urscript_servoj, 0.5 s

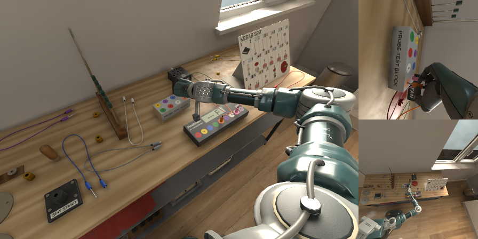R joints 60 69 -79 96 23 -30 2, 636 -381 83, 54 -55 -64, 71 71 0, 1, tips 17 35 106, 18 57 109, 6 46 62, -10 43 55, -22 42 50. Torso joints 637. Base. Camera 120 -44 595, 57 -33 -76, -51 -86 0
servoj([1.0447, 1.2123, -1.3714, 1.6824, 0.4010, -0.5256, 0.0426])
rq_move(251)
set_thumb([0.017, 0.035, 0.106])
set_index([0.018, 0.057, 0.109])
set_middle([0.006, 0.046, 0.062])
set_ring([-0.010, 0.043, 0.055])
set_little([-0.022, 0.042, 0.050])
set_torso([0.637])
set_base([0.000, 0.000, 0.0000])

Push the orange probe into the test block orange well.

servoj([1.0125, 1.1979, -1.3655, 1.6582, 0.3637, -0.5082, 0.0696])
rq_move(255)
set_thumb([0.022, 0.061, 0.089])
set_index([0.025, 0.033, 0.089])
set_middle([0.006, 0.046, 0.063])
set_little([-0.021, 0.042, 0.050])
